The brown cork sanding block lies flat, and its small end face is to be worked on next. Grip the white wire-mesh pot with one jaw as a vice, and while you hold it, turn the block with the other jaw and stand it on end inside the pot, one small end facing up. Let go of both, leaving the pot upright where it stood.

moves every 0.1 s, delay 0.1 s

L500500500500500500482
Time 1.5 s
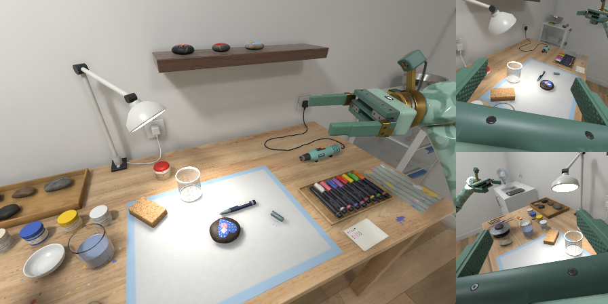C535 R543537338400507504503498600110e613583285 L398549286569507572572505431110e380581186

R497503501 L505505503499501503500
R492509504 L513512507499503509500
R486516509500501499500 L521522513498505516500
R481523513 L527529517497507521500
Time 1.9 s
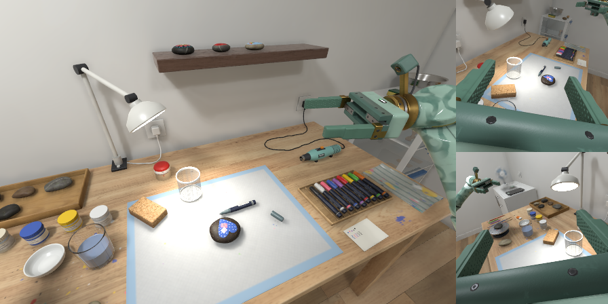C535 R541540339400507504504498600110e612584285 L402553289570513570570511429092e379579187

R479526514500501499500 L529533518496508524500
R478528515499501499500 L528533517496508526500
R479527515499501498500 L526532517496508526500
R479527515500501498500 L524531516496508526500
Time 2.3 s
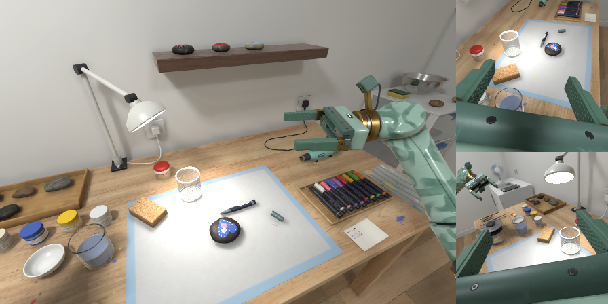C535 R531552346401509505505499600110e608588287 L415568297567544560552530420092e373571198

R479528515500502498500 L523531517496508526500
R478528515 L521530517496508526500
R478528515499502499500 L520528517496508526500
R478527514500502498500 L518527517496508525500
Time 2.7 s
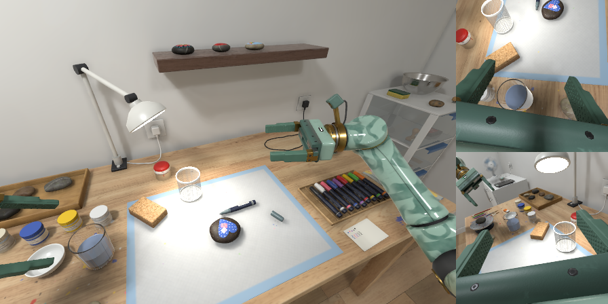C535 R522564352401511507507499600110e602591290 L424581305552570549529540413092e373569214

R478527514e482510507 L517526517496508525500
R478527515500501498500e480510507 L516525517497508526500
R478527515499501499500 L515524518497507526500
R478526514499502499500 L515523518496507526500
